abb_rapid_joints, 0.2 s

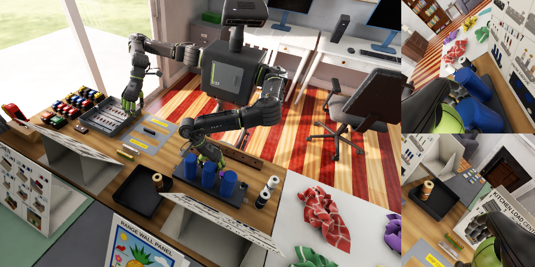R joints 108 81 -96 127 -105 69 -139, 426 -308 267, 0 -1 -100, 99 13 0, 52, tips 15 14 124, 21 81 126, 4 81 125, -12 81 122, -28 83 109. L joints 99 9 -112 77 94 -108 164, 492 111 165, 0 0 -100, 18 -98 0, 54, tips 15 -13 124, 21 -81 125, 4 -82 125, -12 -75 121, -27 -77 109. Torso joints 366. Base. Camera 964 266 891, -63 -28 -72, -45 89 5
T_ROB_R: MoveAbsJ [107.7,80.6,-96.1,126.6,-105.2,69.2,-138.6], vmax, fine, tool0;
T_ROB_R: g_MoveTo 52.2;
T_ROB_R: Set_thumb [15.0,13.5,124.1];
T_ROB_R: Set_index [21.1,80.9,125.9];
T_ROB_R: Set_middle [3.8,80.7,125.1];
T_ROB_R: Set_ring [-12.3,80.5,121.6];
T_ROB_R: Set_little [-27.8,82.6,109.3];
T_ROB_L: MoveAbsJ [98.7,9.1,-111.7,76.8,93.6,-108.3,164.4], vmax, fine, tool0;
T_ROB_L: g_MoveTo 53.8;
T_ROB_L: Set_thumb [15.0,-12.6,124.0];
T_ROB_L: Set_index [20.8,-81.0,125.3];
T_ROB_L: Set_middle [3.9,-81.8,125.4];
T_ROB_L: Set_ring [-12.3,-75.3,121.5];
T_ROB_L: Set_little [-27.4,-77.4,109.1];
Set_torso [365.6];
Set_base [0.0,0.0,0.0];

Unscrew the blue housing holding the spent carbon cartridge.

T_ROB_R: MoveAbsJ [107.6,80.5,-96.1,126.5,-105.2,69.2,-138.5], vmax, fine, tool0;
T_ROB_R: g_MoveTo 52.4;
T_ROB_R: Set_thumb [15.0,13.7,124.1];
T_ROB_R: Set_index [21.0,81.2,125.8];
T_ROB_R: Set_middle [3.7,81.4,125.0];
T_ROB_R: Set_little [-27.4,82.0,109.3];
T_ROB_L: MoveAbsJ [98.9,9.5,-111.7,77.6,93.1,-107.7,163.8], vmax, fine, tool0;
T_ROB_L: g_MoveTo 54.3;
T_ROB_L: Set_thumb [15.0,-10.6,124.0];
T_ROB_L: Set_index [20.8,-83.0,125.3];
T_ROB_L: Set_middle [3.9,-82.8,125.4];
T_ROB_L: Set_ring [-12.3,-77.3,121.5];
T_ROB_L: Set_little [-27.4,-79.4,109.1];
Set_base [0.0,-0.1,0.0];
